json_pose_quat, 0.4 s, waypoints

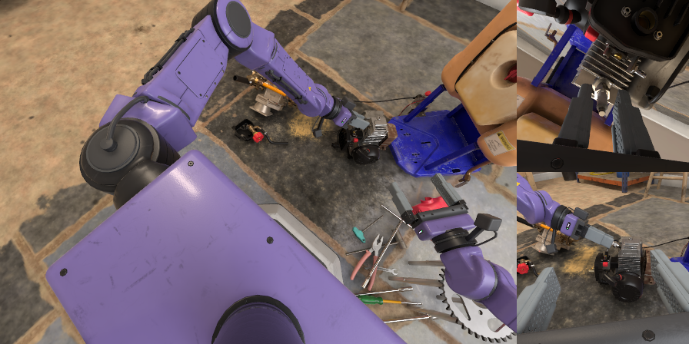R 478 -114 305, 60 77 -20, 80 -59 11, 94. L 648 91 185, 58 -66 -47, 58 74 -33, 24. Camera 92 40 806, 28 26 -92, 69 -73 0
{"right": {"position": [0.478, -0.114, 0.305], "rotation": [0.247, -0.677, -0.380, -0.581], "gripper": 0.094}, "left": {"position": [0.648, 0.091, 0.185], "rotation": [0.420, 0.195, 0.834, -0.299], "gripper": 0.024}}

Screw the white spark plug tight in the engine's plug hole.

{"left": {"position": [0.648, 0.091, 0.184], "rotation": [0.201, -0.269, 0.813, -0.475]}}
